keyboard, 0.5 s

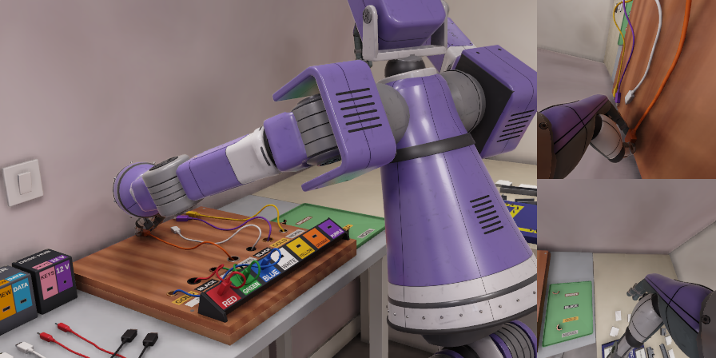R 257 209 1770, 9 88 -47, -21 47 85, 96, tips 15 -12 123, 21 106 124, 4 106 125, -13 107 122. L -342 590 1540, -50 76 41, -64 0 -77, 6, tips 15 -32 124, 17 -62 126, 6 -44 66, -10 -41 57. Base. Camera 645, -1 29 96, 100 5 0

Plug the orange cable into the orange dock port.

L> d8 r34 s6 x6 thumb -1 16 7 index -3 -14 8 middle 0 -1 -2 ring 0 -2 -1
